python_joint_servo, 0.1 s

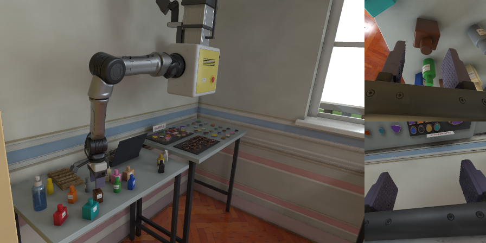R joints 120 74 -84 140 -57 105 -109, 281 -300 1442, 0 0 -100, 0 100 0, 94. L joints 27 92 -105 97 69 -13 -90, 108 614 934, 0 0 -100, 94 -34 0, 55. Torso joints 585. Base. Camera -643 1210 1476, 48 -84 -26, -85 -52 7
right.servo_j([2.100, 1.285, -1.469, 2.439, -0.994, 1.833, -1.900])
right.gripper.move(0.094)
left.servo_j([0.469, 1.613, -1.830, 1.692, 1.212, -0.224, -1.564])
left.gripper.move(0.055)
torso.move(0.585)
base.move(0.000, 0.000, 0.000)

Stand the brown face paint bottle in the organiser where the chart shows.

left.servo_j([0.467, 1.598, -1.833, 1.680, 1.199, -0.220, -1.548])
